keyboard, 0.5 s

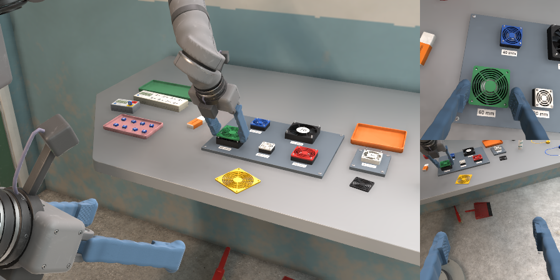R -100 344 424, 48 58 65, 81 -1 -59, 124. L 40 493 978, 26 85 47, 87 1 -49, 59. Camera 537, -1 47 88, 100 1 0

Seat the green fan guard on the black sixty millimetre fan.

L> f3 x9
